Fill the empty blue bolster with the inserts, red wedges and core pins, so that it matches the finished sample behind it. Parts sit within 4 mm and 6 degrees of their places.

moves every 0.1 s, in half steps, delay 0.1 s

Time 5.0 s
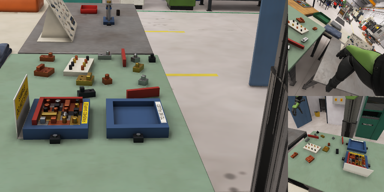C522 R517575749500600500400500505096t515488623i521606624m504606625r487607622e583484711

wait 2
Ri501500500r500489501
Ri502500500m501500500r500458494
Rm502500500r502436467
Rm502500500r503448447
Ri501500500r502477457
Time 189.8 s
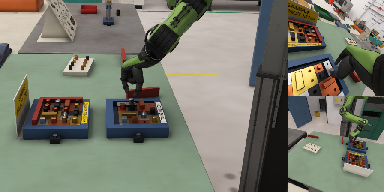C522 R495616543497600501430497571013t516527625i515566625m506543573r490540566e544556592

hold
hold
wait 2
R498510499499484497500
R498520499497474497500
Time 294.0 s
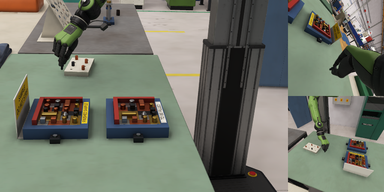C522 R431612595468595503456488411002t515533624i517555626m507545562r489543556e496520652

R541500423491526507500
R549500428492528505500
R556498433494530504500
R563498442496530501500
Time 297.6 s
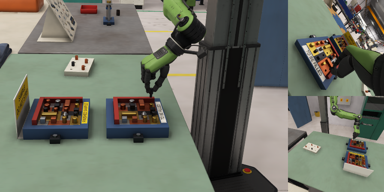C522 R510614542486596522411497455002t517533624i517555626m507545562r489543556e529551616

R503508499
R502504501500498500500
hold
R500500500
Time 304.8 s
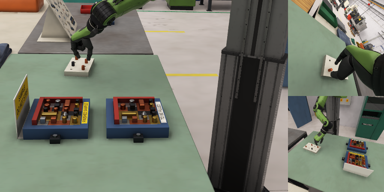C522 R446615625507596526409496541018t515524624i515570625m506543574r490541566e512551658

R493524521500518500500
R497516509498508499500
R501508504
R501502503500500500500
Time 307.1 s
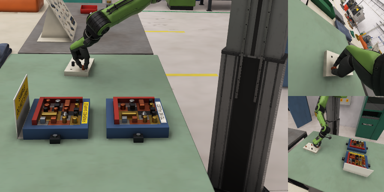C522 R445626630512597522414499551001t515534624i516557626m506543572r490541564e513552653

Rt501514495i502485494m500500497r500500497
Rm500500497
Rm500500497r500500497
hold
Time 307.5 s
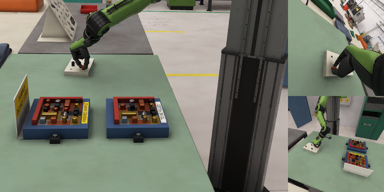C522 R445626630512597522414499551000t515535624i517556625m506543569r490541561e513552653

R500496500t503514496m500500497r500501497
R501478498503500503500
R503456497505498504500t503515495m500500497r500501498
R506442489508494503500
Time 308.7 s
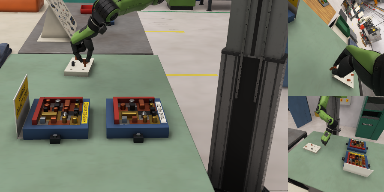C522 R450611604508596525401506509001t515535624i517557625m507545564r490543556e514553651

R531502415494458494500
R534502419493458495500
R537502420494458498500
R539500421494458498500
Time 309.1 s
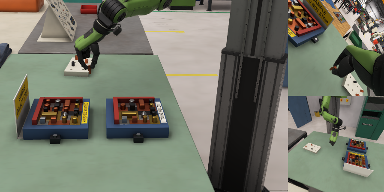C522 R457611586504597523403510477001t515535624i517557625m507545564r490543556e518557644

R541500421494460498500
R545502423496460499500
R549502424496460501500
R552500427496462501500
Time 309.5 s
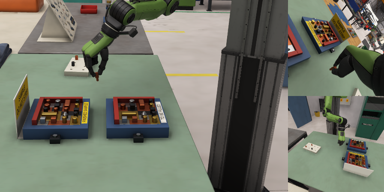C522 R465612569498598521415510448001t515535624i517557625m507545564r490543556e524561637

R553500430497462503500
R555500431497462503500
R557500431497464503500
R561500433497464503500
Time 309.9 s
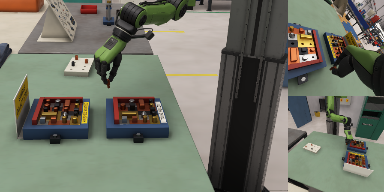C522 R477611553491598517434507425001t515535624i517557625m507545564r490543556e531564630

R562502435497464503500
R563500438496466505500
R566500441498466506500
R570502447501466504500t504515495i502486495m500501499r500501499
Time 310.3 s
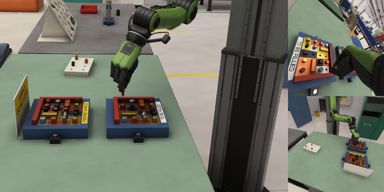C522 R490611539483598511456503410001t515535624i517557625m507545564r490543556e539566622

R573504452501468504500
R561510456499472504500
R543520462499480504500
R524522475497488503500
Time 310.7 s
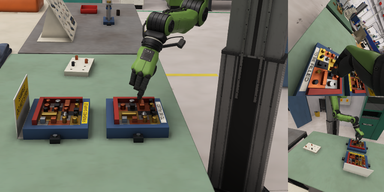C522 R503613529478597507477502403002t516535624i517557626m507546563r490544555e548566616

R510518489
R503512497500498500500
hold
hold
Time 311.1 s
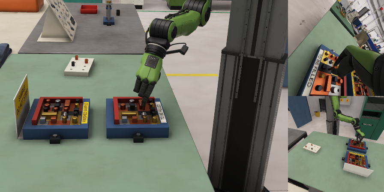C522 R505617527476597505482501402002t516535624i517557626m507546563r490544555e550566614

hold
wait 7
R496500499
R494502498500502500500
R494502498
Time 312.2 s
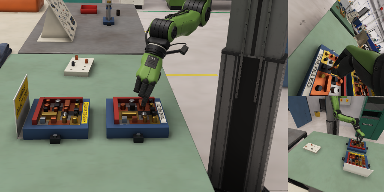C522 R505617527476597505481501402002t516535624i517557626m507546563r490544555e550566614

R498504499
R500506500
R502508501
R503508499
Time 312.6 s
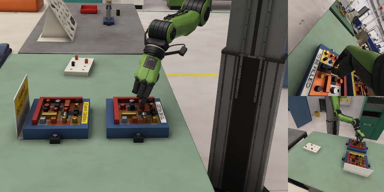C522 R504618526477597505481501402002t516535624i517557626m507546563r490544555e550566613

R501508498
R500506500
R500506500
hold
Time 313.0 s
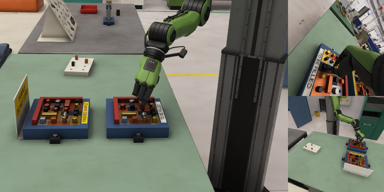C522 R504619526477597505481501402002t516535624i517557626m507546563r490544555e550566613

hold
R500500500
Rt501515495
hold
hold
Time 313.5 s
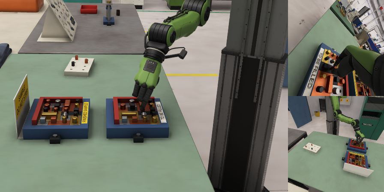C522 R504620526477597505481501402002t516535624i517557626m507546563r490544555e550566613

R500508500t501507498i501492498
R500514500t501500500i500499500
R500510500t501498500i500501500
Rt500497500i500503500
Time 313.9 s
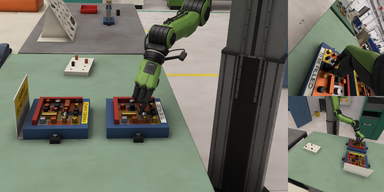C522 R504622526477597505481501402003t516534624i517558626m507546563r490544555e550566613

Rt500497500i500504500
R500498500
R500480500t499499500i499503500m500500502r500499502
R502462501
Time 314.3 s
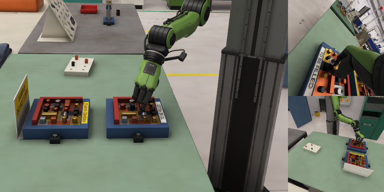C522 R504621526477597505481501402008t516531624i517562626m507546563r490544555e550566613

R502462501i499501499m500498504r500498505
R500474500m500497505r500498506
Rm500498505r500498506
R500496500m500500503r500499505
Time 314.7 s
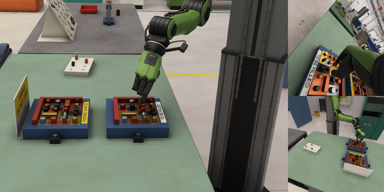C522 R504614526476597505481501402007t516531624i516563625m507543568r490541561e550566613

Rm500500502
R500500500m500500502r500500502
Rm500500502
Rm500500502
Rm500500502
Rm499500502
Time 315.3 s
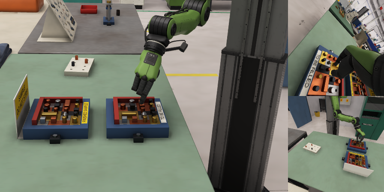C522 R504614526477597505481501402008t516530624i516563625m507543573r490540566e550566613

hold
Rm500501501 B500500495
Rm500501501 B500500486
B500500475
R499500502 B500500465
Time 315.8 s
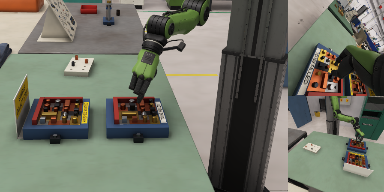C522 R501614529477597506478501402008t516530624i516563625m506543574r490540566e549566614

B500500455
R499500502 B500500447
B500500440
B500500434
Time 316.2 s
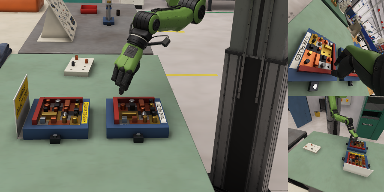C522 R487614546478597510464501407008t516530624i516563625m506544574r490540566e547566623

B500500429
R499500502 B500500425
B500500423
B500500422
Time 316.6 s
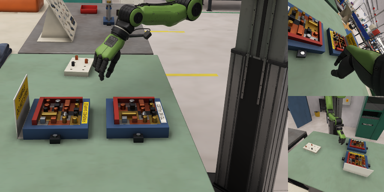C522 R470614576480597514444501417008t516530624i516563625m506544574r490540566e545566637

B500500421
R500498500499500502500 B500500421
B500500425
R502500501 B500500429
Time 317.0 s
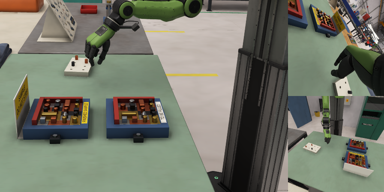C522 R459614612484597518426500432008t516530624i516563625m506544574r490540566e548566653

B500500434
B500500441
B500500449
R499500497 B500500457
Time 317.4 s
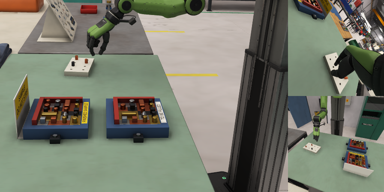C522 R458614642487597521415500448008t516530624i516563625m506544574r490540566e553566665

B500500465
B500500475
R500498500500500500500 B500500486
R499498497
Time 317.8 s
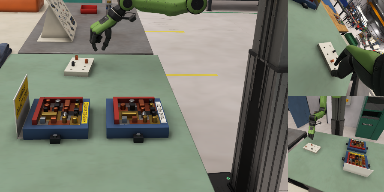C522 R459614656489597522410500456008t516530624i516563625m506544574r490540566e556566672

hold
hold
hold
hold
R483500494t499494500i499506500
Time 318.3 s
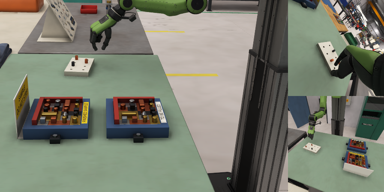C522 R459614656490597522410500456008t516530624i516563625m506544574r490540566e556566672

R463502485500498500500t499492500i499508500
R449504477500496500500
R444510478500496500500
R457516482
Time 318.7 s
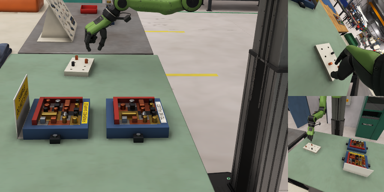C522 R452615653489597522411500455018t515524624i515570625m506544574r490540566e549563670

R476520489500498500500
R491520495
R497514497
R499508497
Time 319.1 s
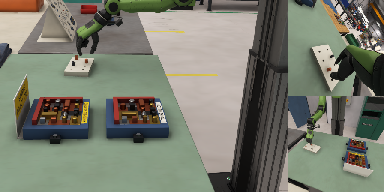C522 R445619651489597522411501454020t514523624i515571625m506544574r490540566e541558667

hold
R500500500
hold
hold
hold
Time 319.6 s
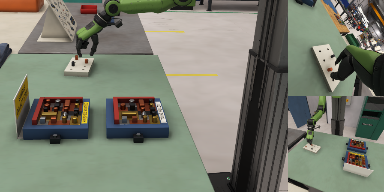C522 R445620651489597522411500454020t514523624i515571625m506544574r490540566e541558667

hold
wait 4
R501510503t500506500i500495500
R501520503
R499524502t500506500i500495500
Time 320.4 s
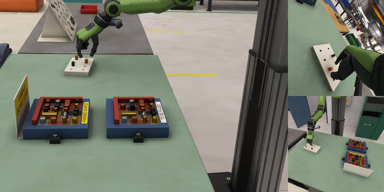C522 R445621651489597522411501454016t514525624i515569625m506544574r490540566e541558667

R500522500t500505500i500495500
R500516500t500504500i500495500
R500510500t500504500i500495500
Rt500504500i500495500
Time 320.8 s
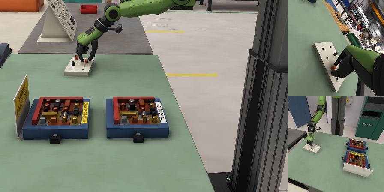C522 R445626651489597522411500454007t515531624i515563625m506544574r490540566e539557667

Rt500505500i500495500
Rt500505500i500495500
Rt500501500i500498500
Rt501506498i501493498m500500499
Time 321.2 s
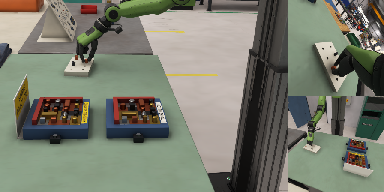C522 R445626651489597522411500454002t515535625i516559626m506544574r490540566e539557667

Rt501511496i502488496m500500497r500500497
Rt502515494i503486494
Rt502514495m500500497r500500497
Rt501515495i502485494m500500497r500500497
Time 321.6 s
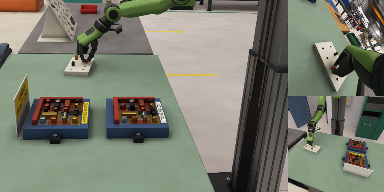C522 R445626651489597522411500454000t515536624i516558625m506544572r490540563e539557667

Ri502485495m500500497
Rt502514495m500500497r500500497
hold
R500498500m500500497r500501497
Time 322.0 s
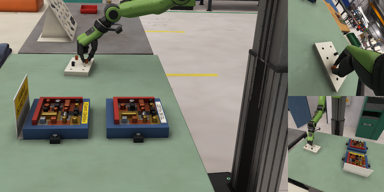C522 R445626651489597522411500454000t514536624i517558626m506544568r490540560e539557667

R501484498
R500468500m500500497r500501498
R501452503
R502444505500502500500m500501497r500501499
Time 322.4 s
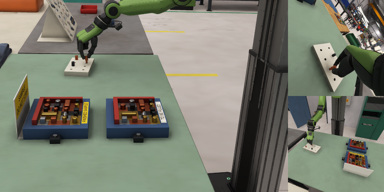C522 R445621651489597522411500454000t514536624i517557626m506544565r490541557e540558667

R503448514500504500500
R506462524500506500500
R506478525500506500500
R504490518500504500500
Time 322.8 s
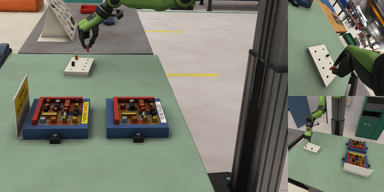C522 R446611655489597522410500457000t514536624i517557626m506545563r490542556e543560669

R501496509500502500500t503515495r500501499
hold
R500500500
hold
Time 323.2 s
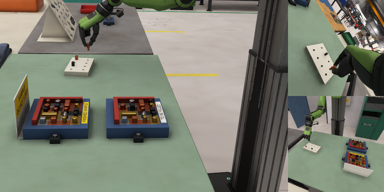C522 R446610656490597522409500458000t515536624i517557626m506545563r490543556e544560671

hold
Rt504514495
B500500502
B499500509
B499500520
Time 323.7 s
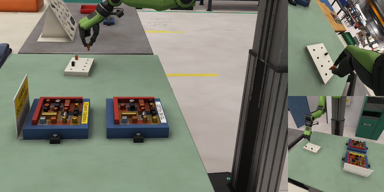C522 R446610656490597522409500458000t516536624i517557626m506545563r490543556e544560671

B498500532
B498500542
R499498496 B497500550
B497500558
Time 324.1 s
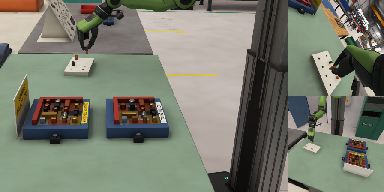C522 R446610642488597521413500450000t516536624i517557626m506545563r490543556e542560665

R501500498 B496500565
B496500570
B495500575
B495500578
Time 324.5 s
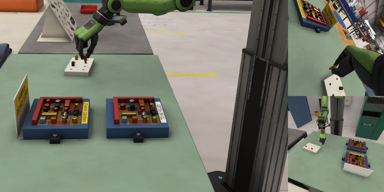C522 R450610610484597518425500434000t516536624i517557626m506545563r490543556e539560651

B496500579
B496500579
R501500498 B495500576
B495500573
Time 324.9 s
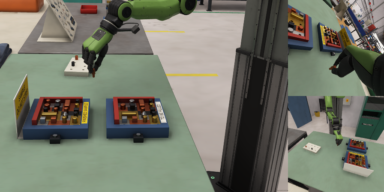C522 R463610573480597514442500418000t516536624i517557626m506545563r490543556e540560634

B496500569
B497500563
R500500500 B497500555
B497500547
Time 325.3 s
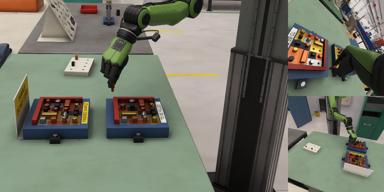C522 R481610543478597509461500408000t516536624i517557626m506545563r490543556e544560620

R499500502 B497500538
B498500528
B499500517
R499500502
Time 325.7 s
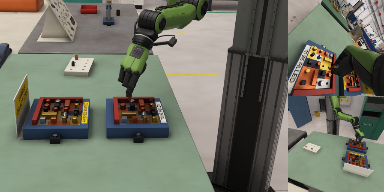C522 R494610529476597507472500404000t516536624i517557626m506545563r490543556e547560612

R497500501
hold
hold
hold
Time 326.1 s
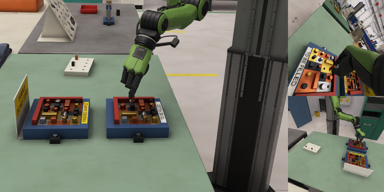C522 R495610527476597507473500404000t516536624i517557626m506545563r490543556e547560611

hold
R506516496500498500500
R510530491500496500500
R507528492
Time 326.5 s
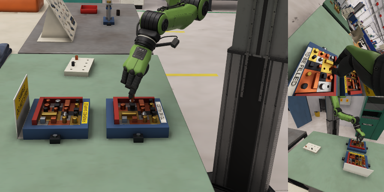C522 R496612527476597506474500403000t516536624i517557626m506545563r490543556e548560611

R503520497
R502510501
R502502501
hold
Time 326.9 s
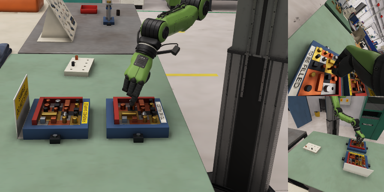C522 R497616526476597506475500403000t516536624i517557626m506545563r490543556e548560610

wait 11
R501500498
hold
hold
hold
R499500497
R497502497
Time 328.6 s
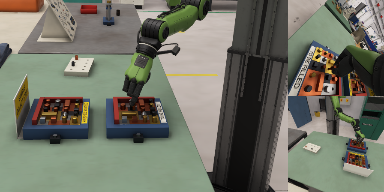C522 R497616526476597506475500403000t516536624i517557626m506545563r490543556e548560610

R499504497
R498506499
R500506500
R500506500
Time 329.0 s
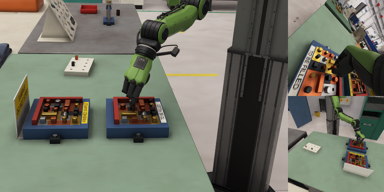C522 R496618526476597506475500403000t516536624i517557626m506545563r490543556e547559609

R500508500
R501508498
R500508500t503513496i502484494
R502506501
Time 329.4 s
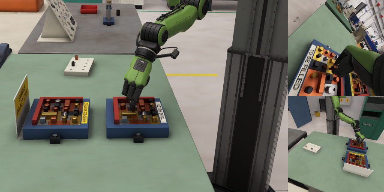C522 R496619526476597506475500403000t516536624i517557626m506545563r490543556e547559609

hold
hold
hold
R500508500t501508498i501492497
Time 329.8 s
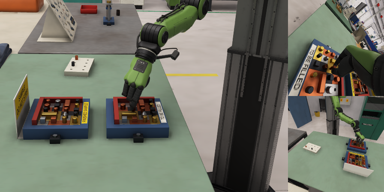C522 R496620526476597506475500403001t517535624i517557626m506545563r490543556e547559609

R500516500t499500500i500500501
Rt500499500i500502500
Rt500497500i500502500
Rt501496500i500503499
